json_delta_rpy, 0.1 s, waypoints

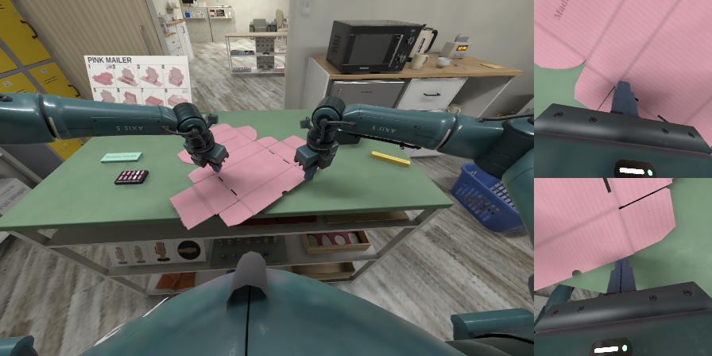R 490 -164 901, 8 2 -100, 46 -89 2, 0. L 554 126 897, 31 -6 -95, -50 -86 -10, 0. Base. Head -4 45. Camera 109 -6 1288, 70 -5 -71, -7 -100 0

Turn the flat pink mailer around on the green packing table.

{"right": {"position": {"x": 14.5, "y": 30.3, "z": 10.2}, "rotation": {"roll": 0.4, "pitch": -3.9, "yaw": 2.5}, "grip": 0.05}, "left": {"position": {"x": -16.6, "y": 19.9, "z": 3.6}, "rotation": {"roll": 0.6, "pitch": 4.1, "yaw": 1.3}}, "base": {"forward": 0.0, "left": 0.1, "turn_left": 0.0}, "head": {"pan": -0.2, "tilt": 0.0}}
